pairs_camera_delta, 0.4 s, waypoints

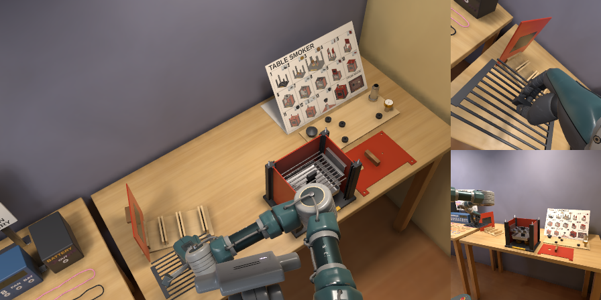R -113 339 1387, 8 59 81, -55 -65 53, 5, tips 17 36 124, 23 56 125, 6 56 125, -9 40 59, -20 38 54. Base. Camera 1477, -9 -58 -81

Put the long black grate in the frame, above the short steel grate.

position x=+71 y=-114 z=-60 rotation rx=-0.1 ry=+0.1 rz=-0.1 grip=-5 thumb thumb_x=+3 thumb_y=+37 thumb_z=-21 index index_x=-4 index_y=-22 index_z=-11 middle middle_x=-1 middle_y=-18 middle_z=-10 ring ring_x=+0 ring_y=+0 ring_z=-1 little little_x=+1 little_y=+0 little_z=+0 | base forward=+0 left=+0 turn_left=+0.0
